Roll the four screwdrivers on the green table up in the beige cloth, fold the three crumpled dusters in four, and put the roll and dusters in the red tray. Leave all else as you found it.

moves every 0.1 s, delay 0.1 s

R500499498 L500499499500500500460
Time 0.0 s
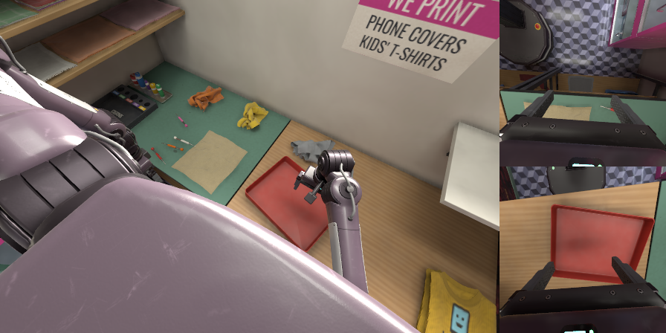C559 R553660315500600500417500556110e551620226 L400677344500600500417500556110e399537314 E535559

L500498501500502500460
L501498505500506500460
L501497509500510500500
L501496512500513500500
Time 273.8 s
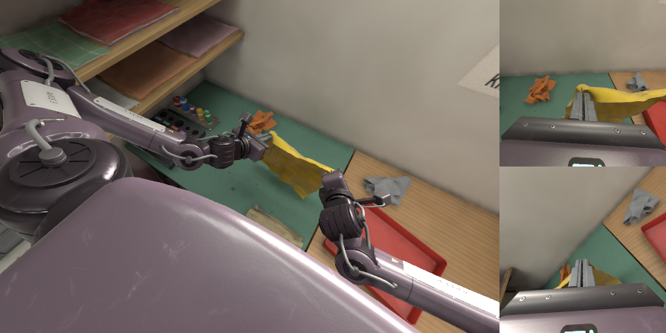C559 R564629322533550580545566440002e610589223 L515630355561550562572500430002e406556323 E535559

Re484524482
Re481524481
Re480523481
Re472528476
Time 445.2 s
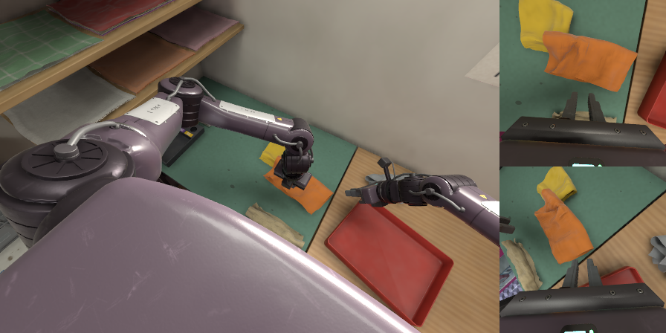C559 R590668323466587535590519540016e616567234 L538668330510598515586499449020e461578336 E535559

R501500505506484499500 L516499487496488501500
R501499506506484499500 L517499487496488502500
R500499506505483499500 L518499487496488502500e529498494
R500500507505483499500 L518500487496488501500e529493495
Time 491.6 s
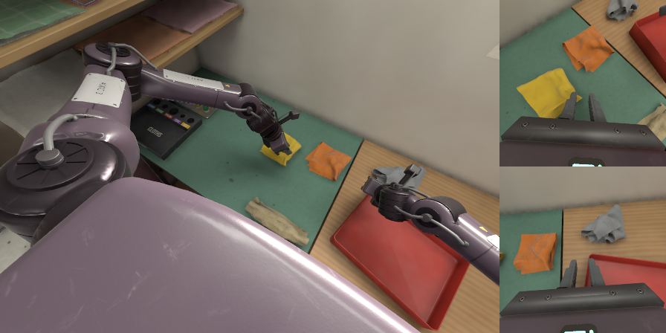C559 R607653322538574555583500444022e619575218 L536653359552585510519500402022e433561338 E535559

hold
L499499498
R500499499501502501504
R502501500502505503500
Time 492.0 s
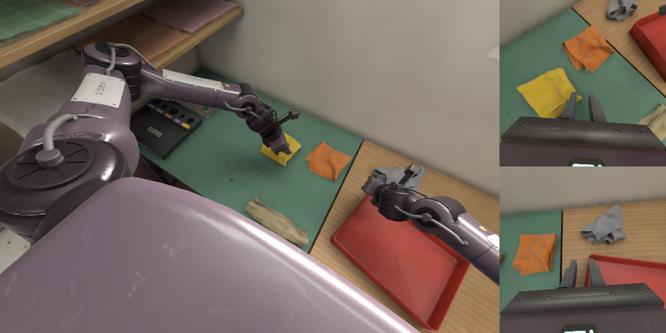C559 R607653322538574555583500444022e618575218 L536653359552585510519500402022e433561338 E535559

R504502501504508504500
R507503502505511506500
R508504503506514508500
R508504503506515508500
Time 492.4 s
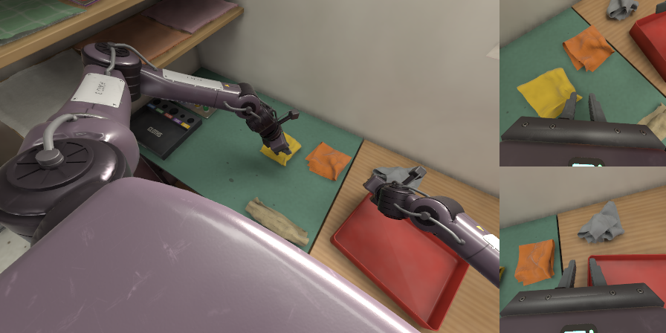C559 R610654324540574554573510433026e618577218 L536653359552585510519500402022e433561338 E535559

R508504502506515508500
R507504503506514508500
R508504503506514508500
R508503503506515508500
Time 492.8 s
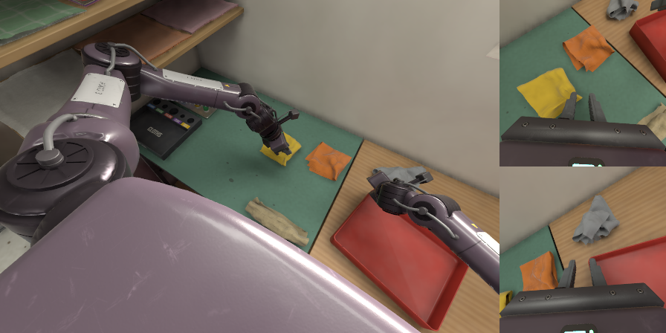C559 R613656326542574552554525420026e615581218 L536653359552585510519500402022e433561338 E535559

R507504503507515508500
R508504503507514507500
R509504502506514508500
R508503503506515508500
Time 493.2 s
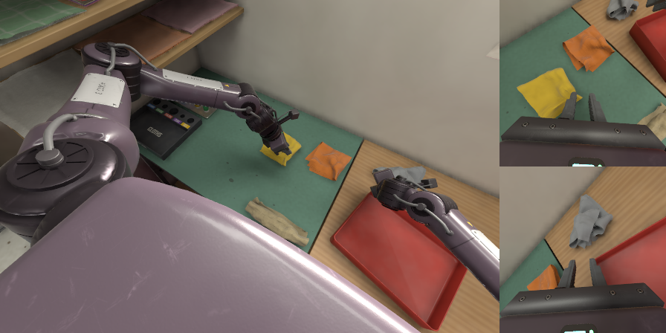C559 R617658327545575549531539413026e613585219 L536653359552585510519500402022e433561338 E535559

R507503503506515508500e493507508
R507504503506514508500
R508504503506514508500
R508504502506514508500
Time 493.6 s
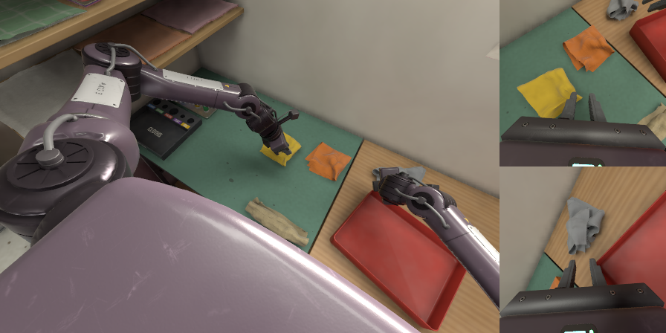C559 R621661329545577545505549413026e610589221 L536653359552585510519500402022e433561338 E535559

R508504503506514507500
R508504503506515507500
R507504503507515508500
R508503503507514508500
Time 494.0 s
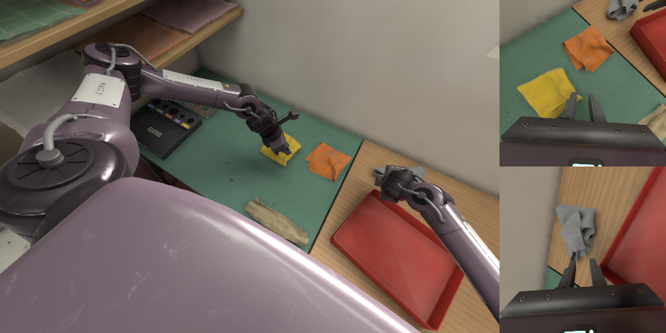C559 R624663331546578542479556420026e607593222 L536653359552585510519500402022e433561338 E535559

R508503503506514508500
R508503503506515508500
R507504503506515508500
R507504502506514508500
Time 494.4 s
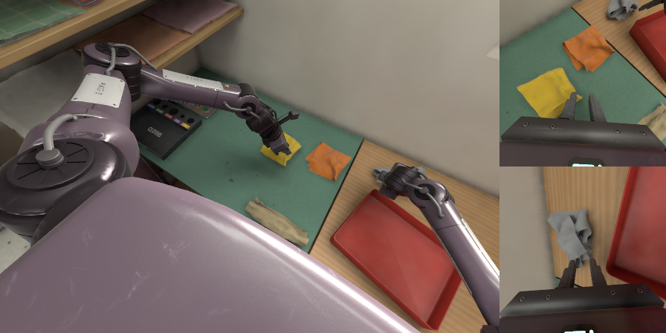C559 R628665333545580539455558433026e603596225 L536653359552585510519500402022e433561338 E535559

R506503502506512507500
R505502502504509505500
R503501501502506503500
hold
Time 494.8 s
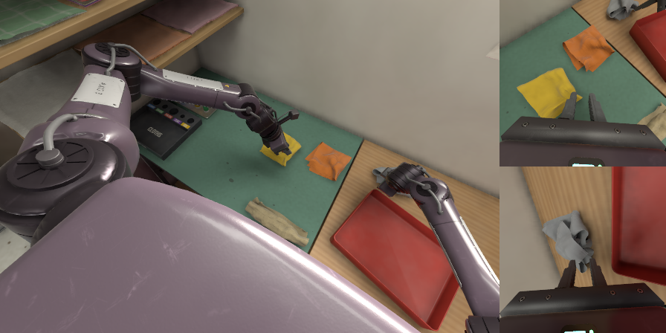C559 R630667334544582537439557446026e600599227 L536653359552585510519500402022e433561338 E535559

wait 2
R500499498
hold
R501499498
hold
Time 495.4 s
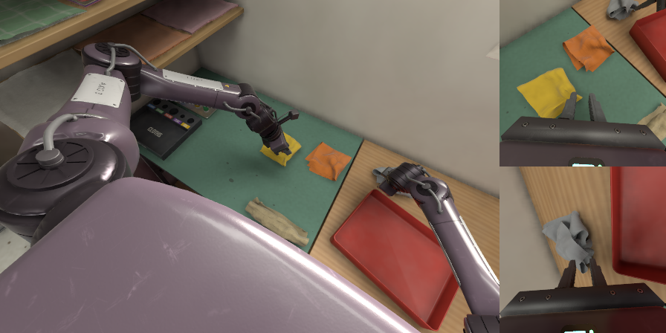C559 R631667335544582537438557446026e600599227 L536653359552585510519500402022e433561338 E535559

R500499498
hold
hold
R500501499500500501500
R501504500499501502500
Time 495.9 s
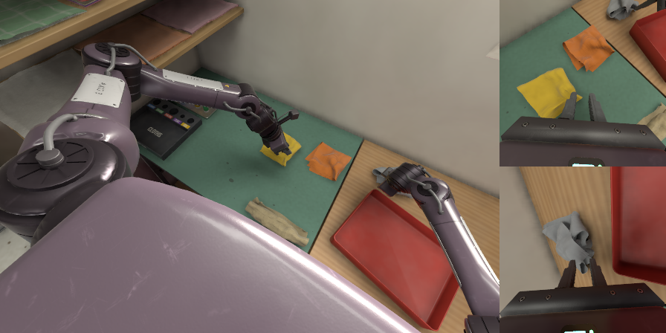C559 R631667334544582537438557446026e600599227 L536653359552585510519500402022e433561338 E535559

R503507502498501503500
R503509502497501503500
R504509502497501503500
R503509502497501504500
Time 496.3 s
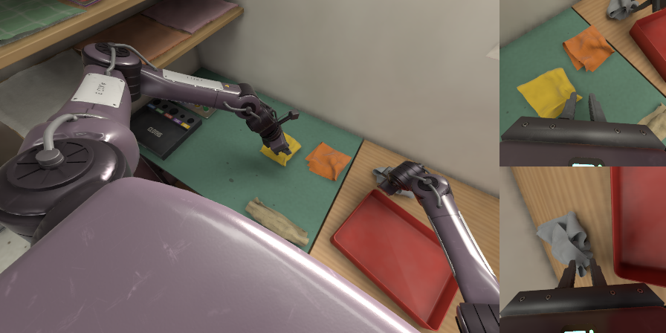C559 R632671335541585533435552445026e598598231 L536653359552585510519500402022e433561337 E535559

R503509502497501504500
R503508502498501503500
R503508501499501502500
R504508501499500501500
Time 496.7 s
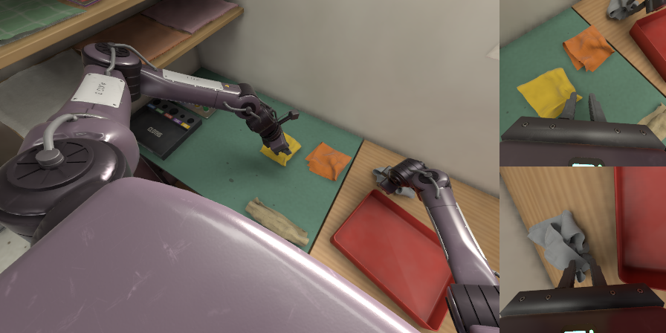C559 R634675337536588529431547444026e595597238 L536653359552585510519500402022e433561337 E535559

R504509501
R503508502
R502506501
R501503499
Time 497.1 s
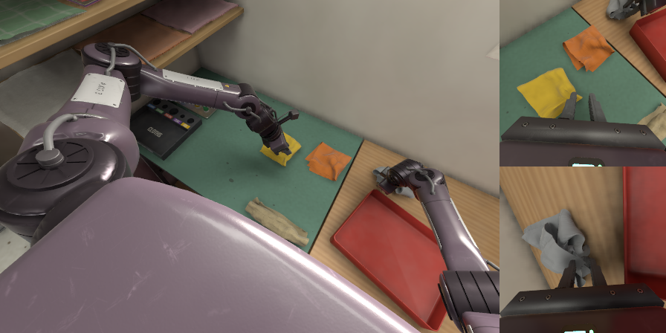C559 R636679338536589528431546444026e593595243 L535653359552585510519500402022e433561337 E535559

R501500498
hold
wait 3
R499499499
hold
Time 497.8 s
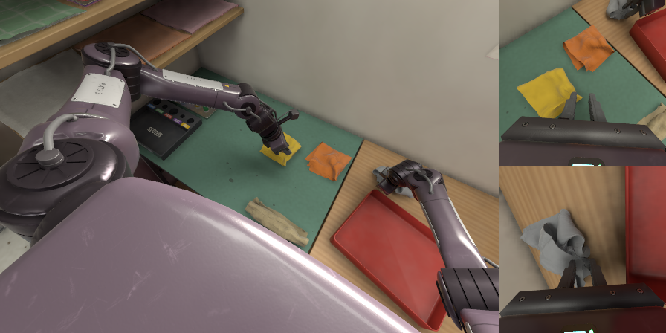C559 R636680339536589529431546444026e592595244 L535653359552585510519500402022e433561337 E535559

R499498498
hold
hold
R499499498500501500496
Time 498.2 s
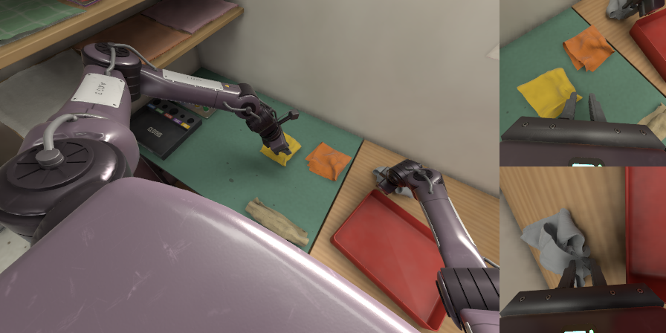C559 R636680339536589529431546444026e592595244 L536653359552585510519500402022e433561337 E535559

hold
hold
hold
R500499498500499500496
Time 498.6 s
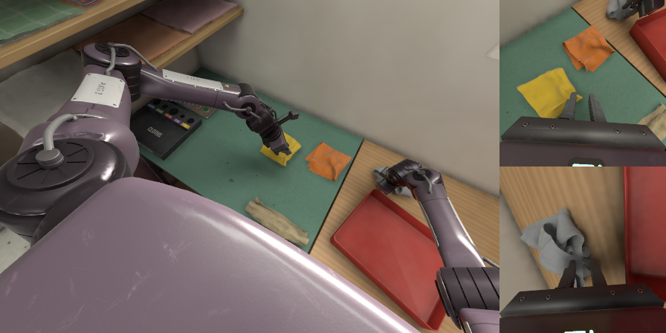C559 R636680339536589528431546445022e592595244 L536653359552585510519500402022e433561337 E535559

hold
R499498498500500500496
R499498498
R500499498501500500496
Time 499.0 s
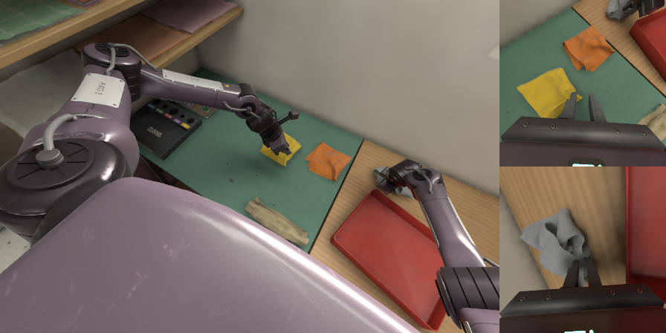C559 R636680339536589528431546444014e592595244 L536653359552585510519500402022e433561337 E535559

hold
R499499498500500500497
hold
R499498498500500500497
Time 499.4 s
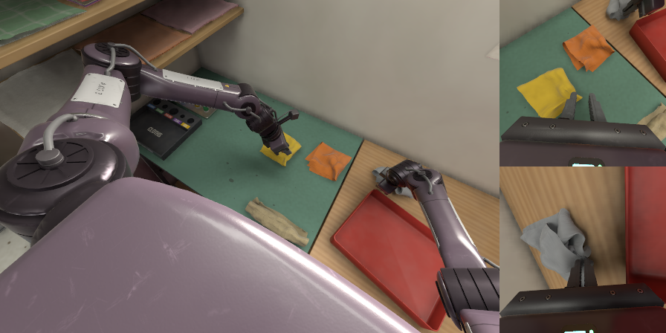C559 R636680339536589529431546444005e592595244 L536653359552585510519500402022e433561337 E535559

hold
hold
R500499498
hold
R499498499500500500506
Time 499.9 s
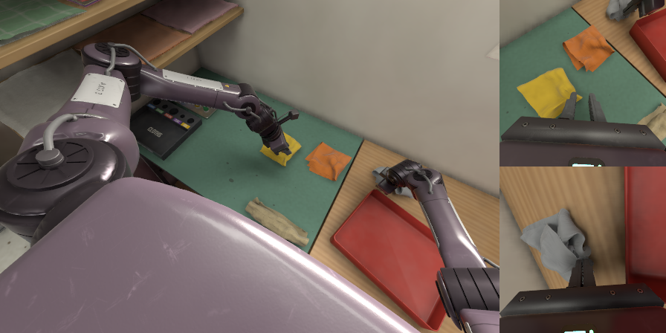C559 R636680339536589529431546444002e592595244 L536653359552585510519500402022e433561337 E535559

hold
R500499498
hold
hold
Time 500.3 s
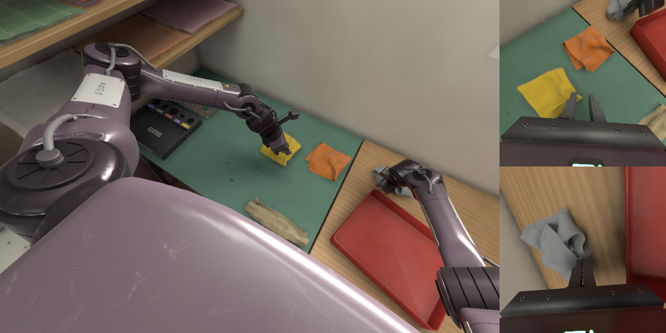C559 R636680339536589528431546444002e592595244 L536653359552585510519500402022e433561337 E535559

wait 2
R499491497501499500492
R498482497502498499500
R499475497502497498500
R498470497502497497500
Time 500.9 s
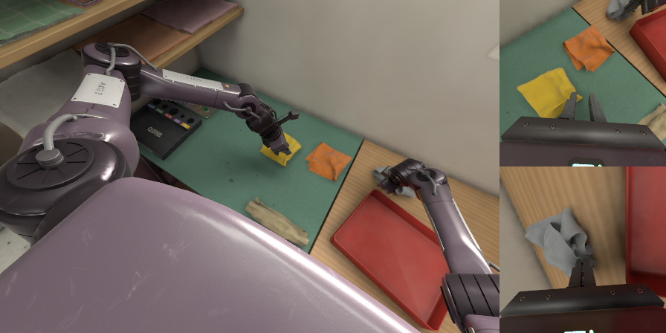C560 R636676338536588530432547444002e595595241 L536653359552585510519500402022e433561337 E535559

R499467498503496497500
R498468498503496497500
R498468498504495496500
R498467499505495495500
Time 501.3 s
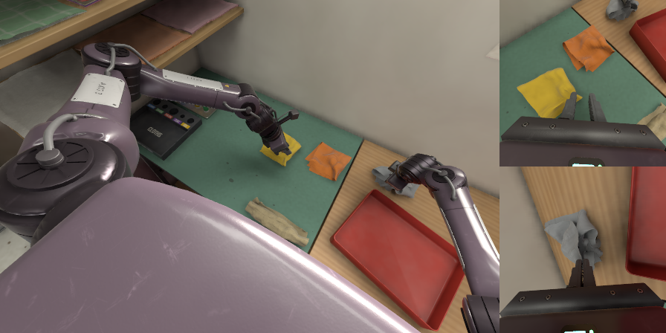C559 R635663338538585536438552442002e600596233 L535653359552585510519500402022e433561337 E535559

R498467498505494495500
R498467498506494495500
R499467499506494495500
R498467499506494495500
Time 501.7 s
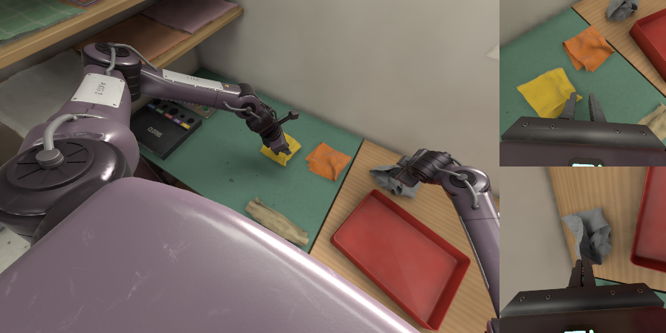C559 R634648338541579546447562442002e604595225 L536653359552585510519500402022e433561337 E535559

R498467499506494495500
R498468499506494495500
R497467499507494495500
R496467498507493495500
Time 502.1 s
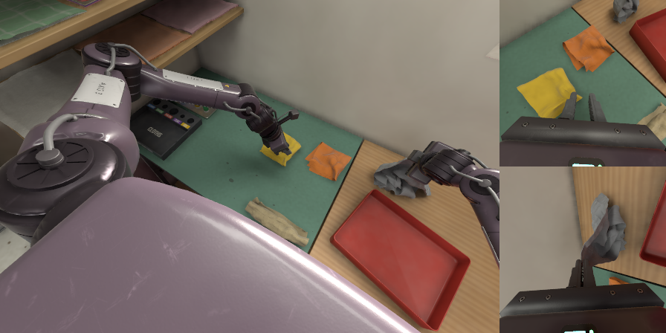C559 R633634338542571557458571443002e608592218 L536653359552585510519500402022e433561338 E535559

R495467498506493496500
R494467498506493497500e508490490
R492467498506493497500
R491468497506492497500
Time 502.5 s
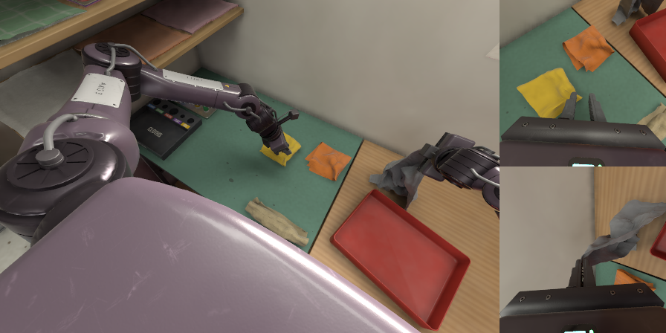C559 R631619337540562568468578447002e612589212 L536653359552585510519500402022e433561338 E535559

R489469497506492497500
R488469497506493496500
R487469497506493496500
R487470497506493497500
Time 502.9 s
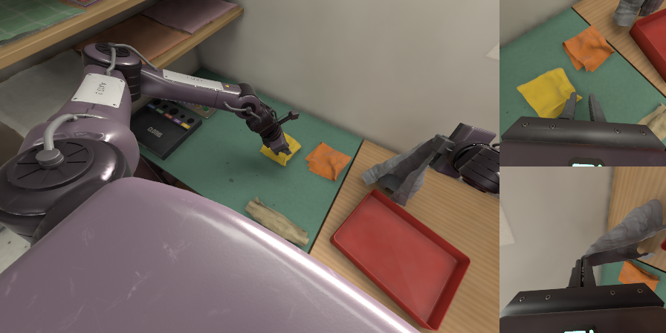C559 R627606337534554577478584451002e614585207 L536653359552585510519500402022e433561338 E535559

R490478497505495498500
R493486498503497499500
hold
R499497499
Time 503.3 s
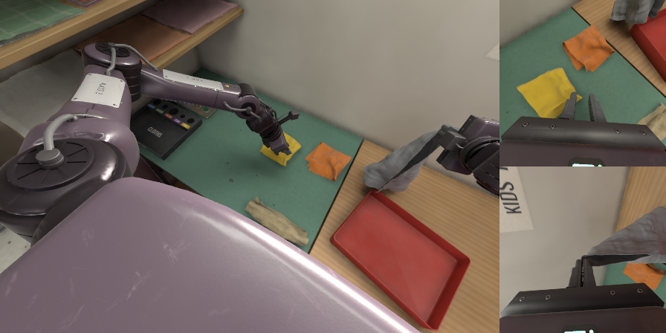C559 R623596336530547583484588455002e616583203 L536653359552585510519500402022e433561338 E535559

hold
hold
hold
R500496499 L500496499
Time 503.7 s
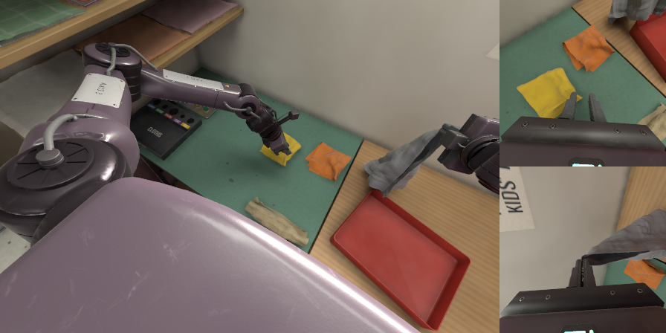C559 R622595336530547583485588456002e616583203 L536653359552585510519500402022e433561338 E535559

R500489499e501490502 L500489499e502492500
R499481499e500481501 L499481499e502484500
R499475498e500478502 L499475499e502478500
R499474498e500479503 L499474499e502477501
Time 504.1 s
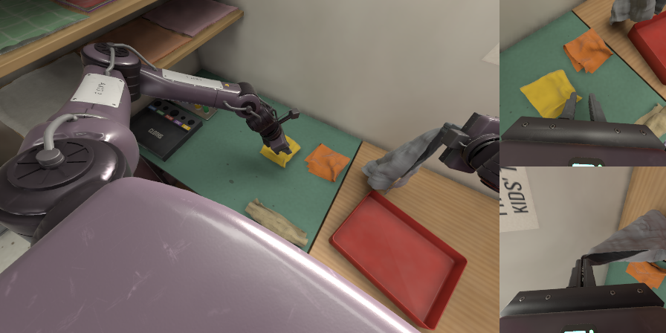C559 R622595336530547583485588456002e616583203 L536653359552585510519500402022e432561337 E535559

R499476499e500479503 L500476499e502479501
R499478499e500479502 L500478499e503479501
R500479499e500480501 L500479499e503479501
R500479499e500480501 L500479499e503480501
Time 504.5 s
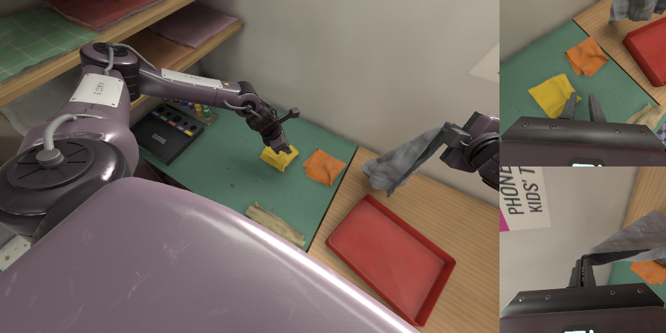C559 R622594336530547583485588456002e616583204 L536652359552585510519500402022e432561338 E535559

R499482499e499481500 L499482499e503482501
R499489498e499487500 L499490499e504488501
hold
hold
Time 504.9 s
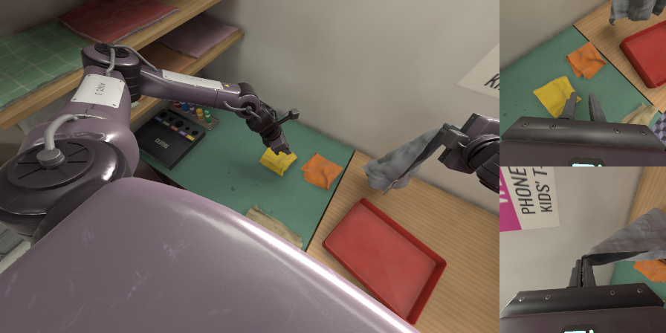C559 R622595336530547583485588456002e616583203 L536653359552585510519500402022e433561338 E535559

hold
hold
L499498499
hold
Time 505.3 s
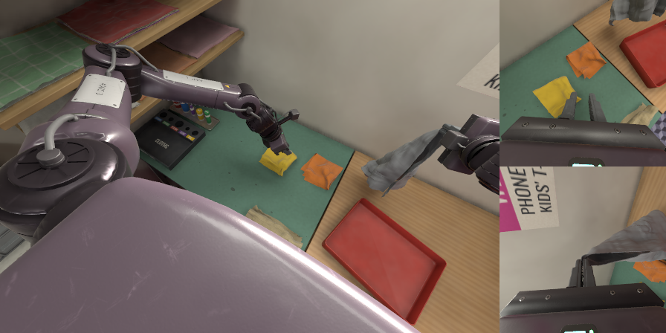C559 R622595336530547583485588455002e616583203 L536653359552585510519500402022e432561337 E535559

hold
hold
hold
hold
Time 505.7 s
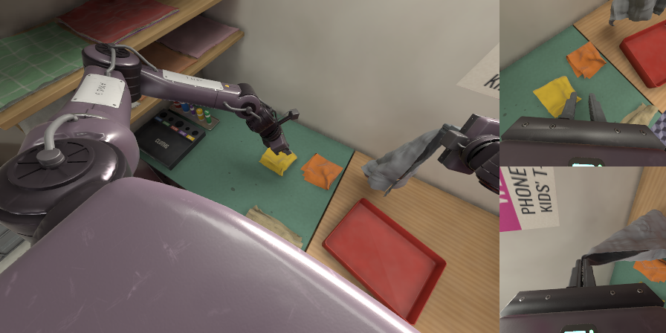C559 R622595336530547583485588456002e616583203 L536653359552585510519500402022e432561338 E535559

hold
hold
hold
hold
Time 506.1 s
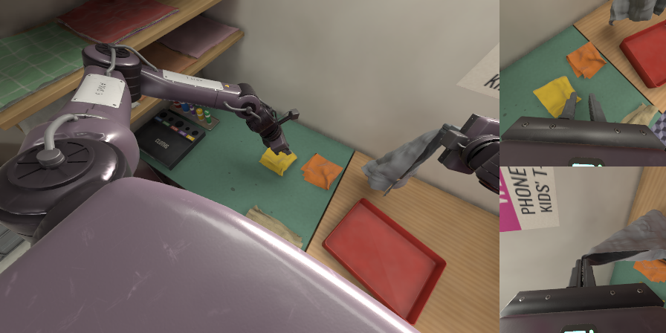C559 R622595336530547583485588456002e616583203 L536653359552585510519500402022e432561338 E535559

hold
hold
hold
hold
